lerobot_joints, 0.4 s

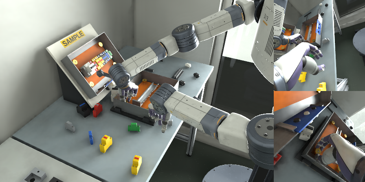R joints 68 -4 -86 20 57 -95 142, 646 -156 42, 5 10 -99, -41 -91 -11, 15, tips 13 34 123, 24 64 125, 6 63 124, -10 43 56, -22 42 51. L joints 70 45 -86 97 98 -56 -48, 500 121 137, 1 7 -100, 2 100 7, 26, tips 16 -26 124, 24 -68 125, 6 -68 125, -10 -40 66, -21 -39 59. Torso joints 782. Base. Camera 624 859 837, -3 -81 -59, -100 3 0
{"right_j1.pos": 67.8, "right_j2.pos": -3.7, "right_j3.pos": -85.6, "right_j4.pos": 19.7, "right_j5.pos": 57.2, "right_j6.pos": -94.9, "right_j7.pos": 141.5, "right_grip.pos": 16, "right_thumb_x.pos": 12.8, "right_thumb_y.pos": 33.8, "right_thumb_z.pos": 122.8, "right_index_x.pos": 24.4, "right_index_y.pos": 64.0, "right_index_z.pos": 124.9, "right_middle_x.pos": 5.7, "right_middle_y.pos": 63.4, "right_middle_z.pos": 124.2, "right_ring_x.pos": -10.1, "right_ring_y.pos": 43.3, "right_ring_z.pos": 55.9, "right_little_x.pos": -21.7, "right_little_y.pos": 41.7, "right_little_z.pos": 50.9, "left_j1.pos": 69.7, "left_j2.pos": 44.7, "left_j3.pos": -86.5, "left_j4.pos": 96.6, "left_j5.pos": 98.2, "left_j6.pos": -56.4, "left_j7.pos": -47.6, "left_grip.pos": 27, "left_thumb_x.pos": 15.7, "left_thumb_y.pos": -26.4, "left_thumb_z.pos": 124.4, "left_index_x.pos": 23.7, "left_index_y.pos": -67.5, "left_index_z.pos": 125.2, "left_middle_x.pos": 6.0, "left_middle_y.pos": -67.6, "left_middle_z.pos": 125.1, "left_ring_x.pos": -10.2, "left_ring_y.pos": -40.0, "left_ring_z.pos": 65.7, "left_little_x.pos": -21.2, "left_little_y.pos": -39.2, "left_little_z.pos": 59.2, "t1.pos": 781.7, "forward.pos": 0.0, "left.pos": 0.0, "turn_left.pos": 0.0}

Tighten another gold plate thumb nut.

{"right_j1.pos": 68.5, "right_j2.pos": 4.4, "right_j3.pos": -92.0, "right_j4.pos": 37.3, "right_j5.pos": 58.5, "right_j6.pos": -93.7, "right_j7.pos": 137.9, "right_grip.pos": 23, "right_thumb_x.pos": 12.3, "right_thumb_y.pos": 30.1, "right_thumb_z.pos": 122.9, "right_index_x.pos": 24.6, "right_index_y.pos": 67.3, "right_index_z.pos": 124.9, "right_middle_x.pos": 5.7, "right_middle_y.pos": 66.5, "right_middle_z.pos": 124.1, "right_ring_x.pos": -10.1, "right_ring_y.pos": 42.3, "right_ring_z.pos": 55.9, "right_little_x.pos": -21.2, "right_little_y.pos": 41.2, "right_little_z.pos": 51.4, "left_j1.pos": 69.8, "left_j2.pos": 44.7, "left_j3.pos": -86.4, "left_j4.pos": 96.7, "left_j5.pos": 98.2, "left_j6.pos": -56.5, "left_j7.pos": -47.6, "left_grip.pos": 27, "left_thumb_x.pos": 15.5, "left_thumb_y.pos": -26.4, "left_thumb_z.pos": 124.4, "left_index_x.pos": 24.6, "left_index_y.pos": -67.3, "left_index_z.pos": 125.1, "left_middle_x.pos": 6.0, "left_middle_y.pos": -67.7, "left_middle_z.pos": 125.1, "left_ring_x.pos": -10.3, "left_ring_y.pos": -40.0, "left_ring_z.pos": 65.7, "left_little_x.pos": -21.7, "left_little_y.pos": -39.0, "left_little_z.pos": 58.5, "t1.pos": 780.6, "forward.pos": 0.0, "left.pos": 0.0, "turn_left.pos": 0.0}
